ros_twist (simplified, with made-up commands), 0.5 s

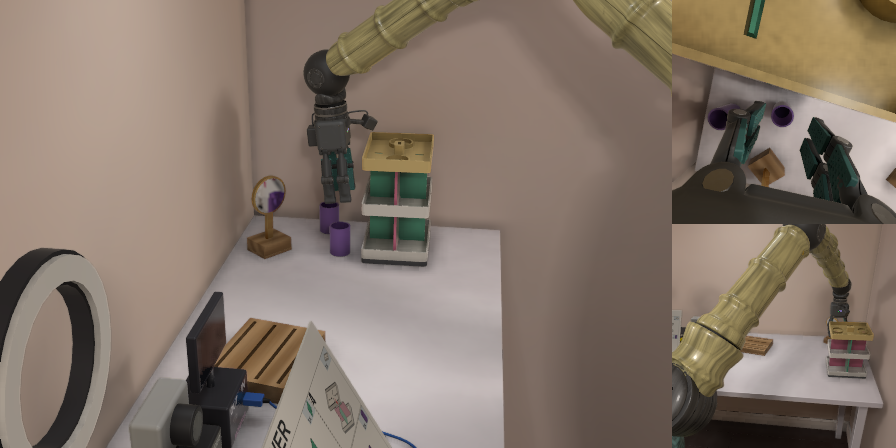R 857 -456 140, -10 -2 -99, -23 97 1, 58. Base. Camera 280 1058 765, 33 -86 -40, -93 -36 0

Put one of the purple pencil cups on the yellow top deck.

twist: {linear: {x: 0.001, y: 0.000, z: -0.068}, angular: {x: -0.02, y: 0.01, z: -0.01}}
gripper: {position: 0.058}
cmd_vel: {linear: {x: 0.000, y: 0.000}, angular: {z: 0.000}}
